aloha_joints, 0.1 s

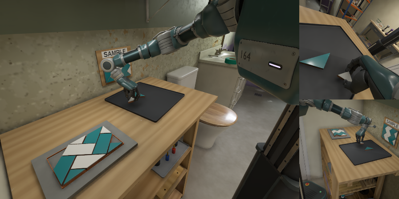R joints 50 58 -65 65 86 -108 -163, 417 -432 43, 0 0 -100, -98 19 0, 23, tips 16 28 124, 24 66 125, 6 66 126, -10 40 61, -20 39 55. Torso joints 812. Base. Camera 294 263 424, 3 -87 -49, -100 -2 -1
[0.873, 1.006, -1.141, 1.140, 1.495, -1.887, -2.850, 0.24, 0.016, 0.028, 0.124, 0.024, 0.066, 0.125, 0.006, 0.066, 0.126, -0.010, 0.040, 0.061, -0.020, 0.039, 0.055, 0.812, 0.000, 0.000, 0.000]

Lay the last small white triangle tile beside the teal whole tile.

[0.880, 1.017, -1.105, 1.171, 1.558, -1.922, -2.739, 0.08, 0.016, 0.036, 0.122, 0.023, 0.063, 0.124, 0.006, 0.061, 0.124, -0.010, 0.040, 0.058, -0.020, 0.039, 0.053, 0.812, 0.000, 0.000, 0.000]
